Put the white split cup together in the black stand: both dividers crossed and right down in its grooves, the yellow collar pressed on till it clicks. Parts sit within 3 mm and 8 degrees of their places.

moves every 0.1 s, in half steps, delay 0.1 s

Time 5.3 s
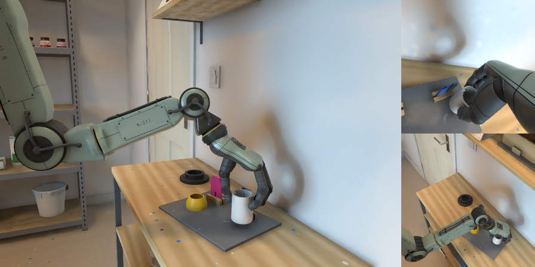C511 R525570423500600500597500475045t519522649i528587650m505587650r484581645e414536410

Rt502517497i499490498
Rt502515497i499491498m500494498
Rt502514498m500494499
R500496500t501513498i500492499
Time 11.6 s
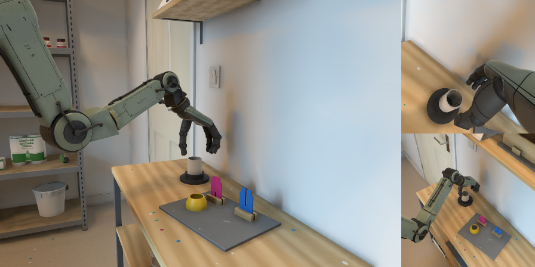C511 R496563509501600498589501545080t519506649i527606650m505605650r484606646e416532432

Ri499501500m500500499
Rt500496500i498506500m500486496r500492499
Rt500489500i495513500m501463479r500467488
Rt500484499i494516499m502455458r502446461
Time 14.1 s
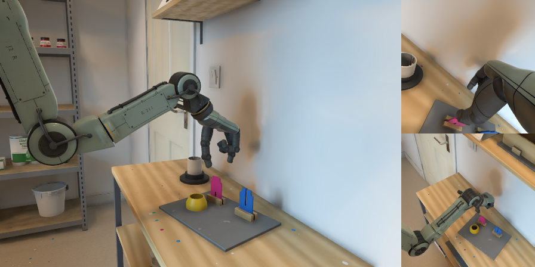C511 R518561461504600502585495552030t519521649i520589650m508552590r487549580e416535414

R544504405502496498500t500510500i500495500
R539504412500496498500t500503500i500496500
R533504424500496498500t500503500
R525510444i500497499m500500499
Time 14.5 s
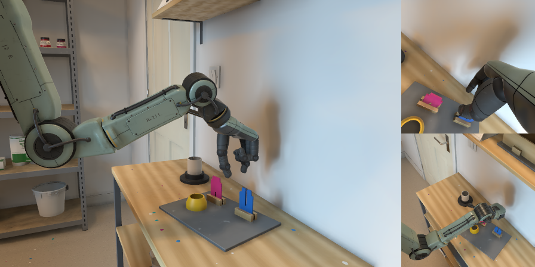C511 R526562444505600504584494554020t519528649i520583650m508552590r487549580e420535409

R517512464t501509498i501491498m500500497r500500498
R509506482500500500500t500501500i500501500m500501500r500499500
Rt500505499i500497500m500500499r500500499
Rt500497501i500503501m500500502r500500501
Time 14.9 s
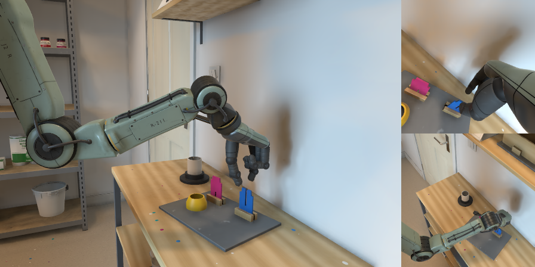C511 R529564437505600504583493555014t520533648i521579649m508553588r487548579e421534407

hold
R500504502t500500501i500501501
R498516502t500505500i500496500
R498530502t500507500i500495500
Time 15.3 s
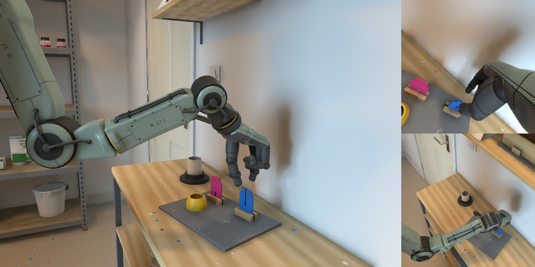C511 R529565437505600504583493555013t520533649i521579650m508552590r487549580e421534407

R498532500t500506500i500494500
R500526500t500505500i501495500
R500514500t500505500i501495500
Rt500505500i501495500
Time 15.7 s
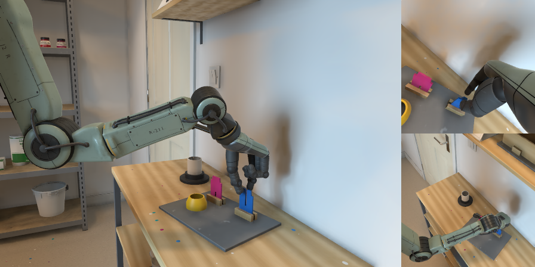C511 R529571437505600504583493555002t520541649i522572650m508552590r487549580e420535407

Rt500505500i500495500
Rt499505500i500495500
Rt499505500i500495500
Rt500505500i501495500
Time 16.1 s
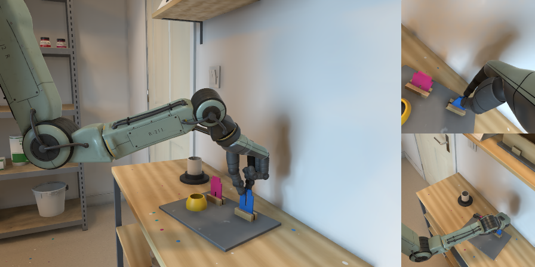C511 R529571437505600504583493555000t519546649i522567651m508552590r487549580e420535407

Rt501504498i501496498m500500499
Rt501510496i502490496m500500497r500500497
Rt502516494i503485494m500499496r500500496
R500498500t502516494i503484494m500500496
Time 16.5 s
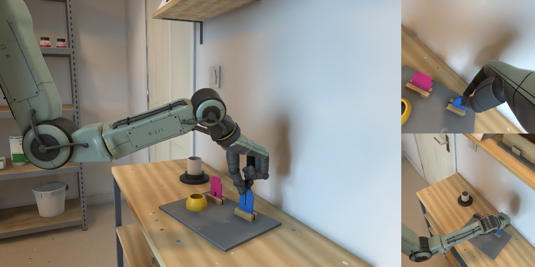C511 R529571437505600504583493555000t520548649i522566650m508552588r487549578e420535407

R500490500i502484494m500500496r500500497
R500482500m500500496r500500497
R500468500m500500496r500500497
R500460500m500500496r500500497
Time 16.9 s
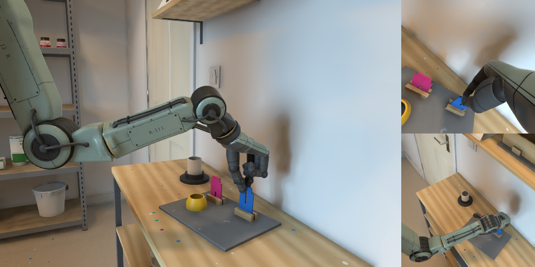C511 R529567437506600504583493555000t519548648i522565650m508552582r487549573e420535407

R500472500m500500496r500501497
hold
Rm500501497r500501497
hold
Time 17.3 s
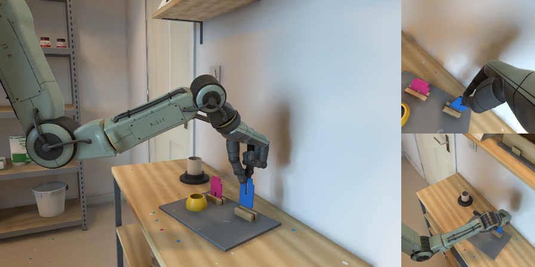C511 R528563437505600504583493555000t519548648i522565650m508552578r487550570e421534407

R500496502
R496476509m500501499r499502499
R490454520500504498500
R477446546500508498500
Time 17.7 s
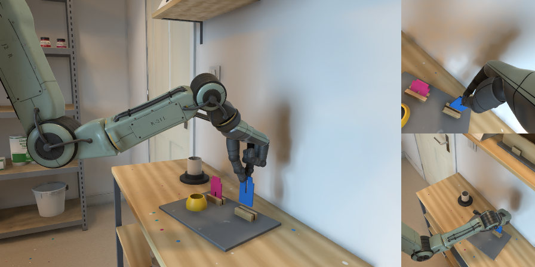C511 R528560438506600504584493554000t519548648i522565650m508554576r486551568e422534408

R464450573502508500500
R459462588502508500500
R456476595500508500500
R455486597500508500500
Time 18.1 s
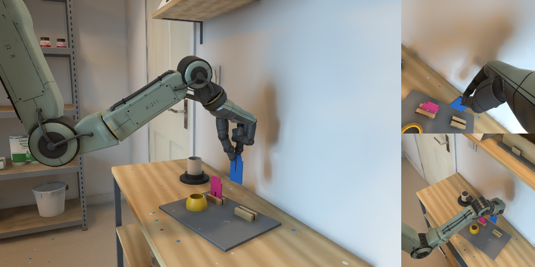C511 R520550455507600504587492549000t519548648i522565650m508554576r486552568e418535414

R453492598502508500500
R453496598502508498500
R453498600502508498500
R453498600502508500500
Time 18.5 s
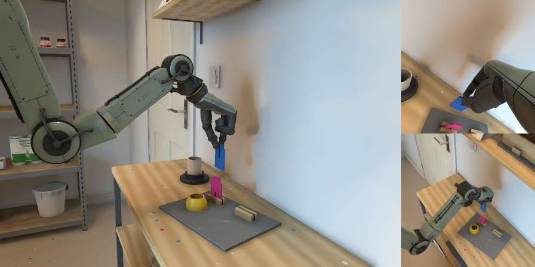C511 R510548477509600504590491543000t519548648i522565650m508554576r486552568e414535420

R455500599502508500500
R455502597502508500500
R454502595502508500500
R459504586500506498500
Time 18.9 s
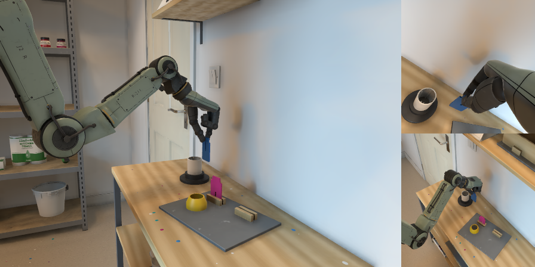C511 R499549501510599504593490536000t519548648i522565650m508554576r486552568e414534429

R466506572500506500500
R476508552502504500500
R484510532
R493506514
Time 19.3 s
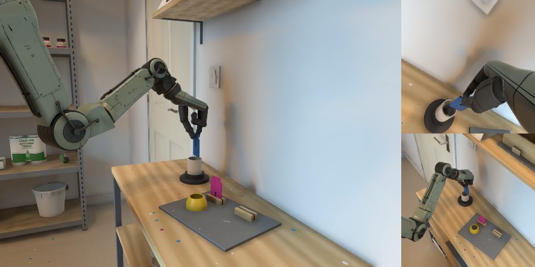C511 R493550513511599503594489533000t519548648i522565650m508554576r486552568e413532434

hold
R500500500
hold
R500500500500502500500
R502504500500504500500
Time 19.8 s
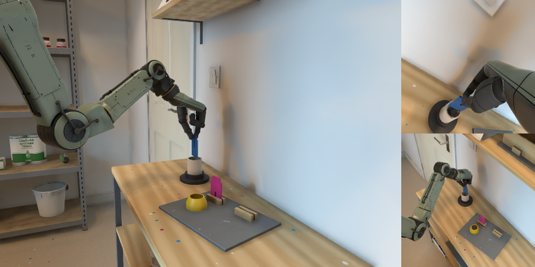C511 R493551514511599504594489532000t519548648i522565650m508554576r486552568e413532435

R502508500500504502500
R500512500
R500516500
R500520500
